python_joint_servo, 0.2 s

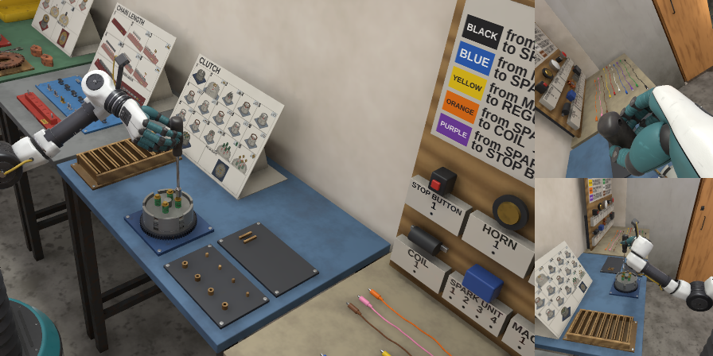R joints 28 5 90 -58 -79 132, 567 -423 1153, 83 -43 -37, -46 -89 -1, 26, tips 14 26 124, 21 67 125, 4 68 125, -12 65 122, -28 64 109. Torso joints 432. Base. Camera 63 -1514 1852, 48 67 -57, 84 -54 7
arm.servo_j([0.497, 0.090, 1.570, -1.011, -1.374, 2.306])
arm.gripper.move(0.026)
arm.move_thumb(0.014, 0.026, 0.124)
arm.move_index(0.021, 0.067, 0.125)
arm.move_middle(0.004, 0.068, 0.125)
arm.move_ring(-0.012, 0.065, 0.122)
arm.move_little(-0.028, 0.064, 0.109)
torso.move(0.432)
base.move(0.000, 0.000, 0.000)

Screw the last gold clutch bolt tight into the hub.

arm.gripper.move(0.011)
arm.move_thumb(0.015, 0.056, 0.113)
arm.move_index(0.021, 0.049, 0.119)
arm.move_middle(0.005, 0.059, 0.122)
arm.move_ring(-0.012, 0.060, 0.120)
arm.move_little(-0.027, 0.064, 0.109)
